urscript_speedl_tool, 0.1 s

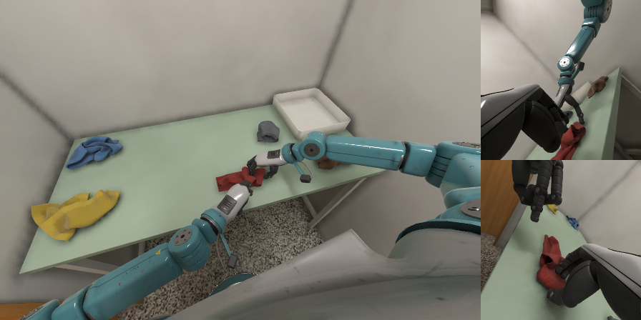R 71 534 348, -17 99 3, -96 -17 22, 32, tips 15 23 124, 21 70 126, 4 70 125. L 27 473 239, 38 74 55, -43 67 -61, 0, tips 21 -44 80, 17 -48 125, 6 -44 75. Base. Head -22 52. Camera 1356, 0 79 62, 100 0 0

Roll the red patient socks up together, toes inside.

speedl(in_tool([0.000, -0.002, 0.011, 0.00, 0.00, 0.00]), a=5) # right
rq_move(171) # right
set_thumb([0.000, 0.000, 0.000]) # right
set_index([0.000, 0.000, 0.000]) # right
set_middle([0.000, 0.000, 0.000]) # right
speedl(in_tool([0.000, 0.000, 0.000, 0.00, 0.00, 0.00]), a=5) # left
rq_move(255) # left
set_thumb([0.000, 0.000, 0.000]) # left
set_index([0.000, 0.000, 0.000]) # left
set_middle([0.000, 0.000, 0.000]) # left
set_base([0.000, 0.000, 0.00])
set_head([0.00, 0.00])
